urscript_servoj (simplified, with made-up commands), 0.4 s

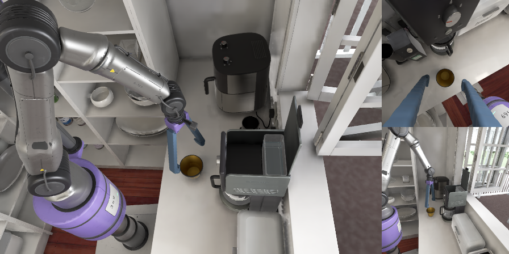R joints -18 21 129 -1 30 60, 504 153 206, -1 -1 -100, -66 -75 1, 145. Torso joints 357. Camera 661 -415 1325, -11 53 -84, 99 -2 -13
servoj([-0.3168, 0.3730, 2.2539, -0.0105, 0.5226, 1.0508])
rq_move(60)
set_torso([0.357])

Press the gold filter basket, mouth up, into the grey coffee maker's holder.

servoj([-0.3147, 0.4783, 2.3018, -0.0015, 0.3613, 1.0589])
